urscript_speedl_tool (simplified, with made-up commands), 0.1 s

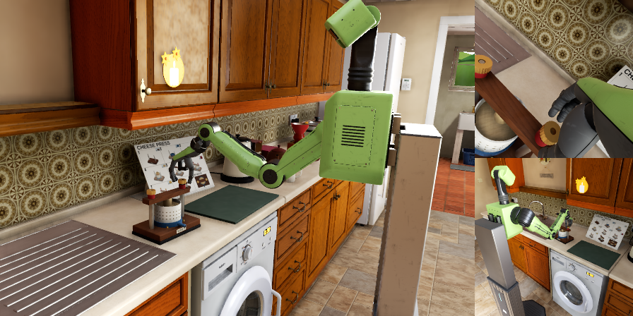R -196 418 1439, 0 100 1, -93 0 37, 48, tips 15 15 125, 24 78 126, 6 79 125, -10 40 66. Base. Camera 605, 1 22 98, 100 -4 0

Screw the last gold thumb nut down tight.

speedl(in_tool([0.001, 0.025, 0.001, 0.00, 0.00, 0.00]), a=5)
rq_move(129)
set_thumb([0.000, 0.000, 0.000])
set_index([0.000, 0.000, 0.000])
set_middle([0.000, 0.000, 0.000])
set_ring([0.000, 0.000, 0.000])
set_base([0.000, 0.000, 0.00])
